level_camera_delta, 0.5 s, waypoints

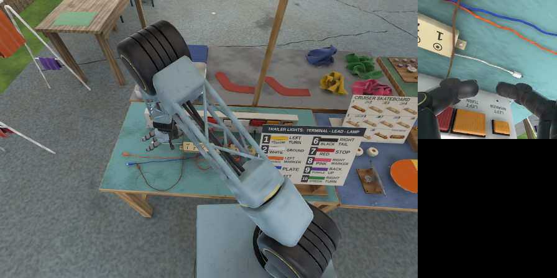R -228 935 614, -13 95 27, -94 -3 -33, 23, tips 0 -24 158, 30 119 162, 0 22 160, -30 125 157. Base. Head -2 57. Camera 1910, 0 84 55, 100 0 0

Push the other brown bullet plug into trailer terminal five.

R416546368487476489499t500500500i500506494m500501500r500499500 E499500
